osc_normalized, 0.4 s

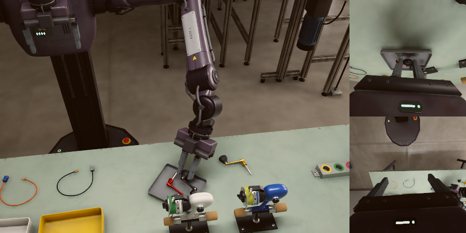R 374 44 335, 0 0 -100, 0 100 0, 110. L 652 358 38, 38 -37 -85, 71 71 1, 26. Camera 1221 213 834, -71 14 -70, 19 98 0

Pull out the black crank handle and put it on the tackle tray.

[0.000, 0.000, 0.000, 0.000, 0.000, 0.000, -1.00, 0.000, 0.000, -0.084, 0.000, 0.000, 0.000, 1.00]
